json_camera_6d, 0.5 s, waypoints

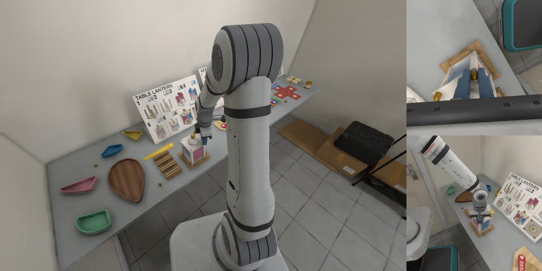R 6 29 790, 0 68 73, 16 72 -67, 13. Base. Head -14 47. Camera 736, 0 -68 -73
{"arm": {"position": [0.006, 0.029, 0.790], "rotation": [0.987, -0.115, 0.113, 0.161, 0.722, -0.673], "gripper": 0.013}, "base": [0.000, 0.000, 0.000], "head": [-0.245, 0.820]}

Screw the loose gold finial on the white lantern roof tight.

{"arm": {"position": [0.005, 0.028, 0.790], "rotation": [0.546, 0.614, -0.570, -0.837, 0.399, -0.373], "gripper": 0.000}, "base": [0.000, 0.000, 0.000], "head": [-0.244, 0.820]}
